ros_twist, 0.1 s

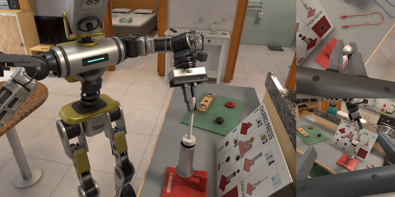R 253 -263 513, 43 90 -11, 83 -34 43, 110. L 565 95 374, 58 -25 -78, -40 -92 0, 11. Base. Camera 946 -384 737, -68 54 -49, 62 79 0

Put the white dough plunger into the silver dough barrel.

right_twist: {linear: {x: 0.000, y: 0.000, z: 0.000}, angular: {x: 0.00, y: 0.00, z: 0.00}}
right_gripper: {position: 0.110}
left_twist: {linear: {x: -0.005, y: -0.006, z: -0.048}, angular: {x: 0.00, y: 0.00, z: -0.05}}
left_gripper: {position: 0.000}
cmd_vel: {linear: {x: 0.000, y: 0.000}, angular: {z: 0.00}}
